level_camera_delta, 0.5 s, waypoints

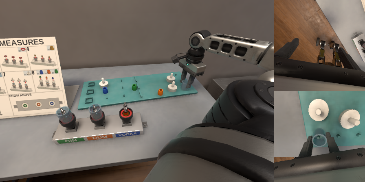R 243 358 478, 0 100 0, -36 0 93, 36. L -473 105 10, 0 100 0, 68 0 74, 110. Base. Head -47 41. Camera 1283, 0 65 76, 100 0 0

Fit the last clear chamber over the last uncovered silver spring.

R482440486500500500497 B500500500
